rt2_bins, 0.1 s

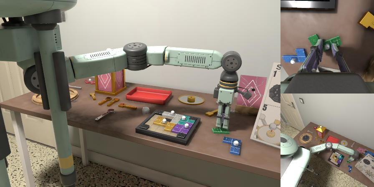R 431 -653 30, 0 1 -100, 97 -23 0, 27. Base. Camera -448 -530 451, 91 23 -34, 24 -97 -1

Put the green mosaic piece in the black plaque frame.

0 127 128 127 128 128 128 198 128 128 128
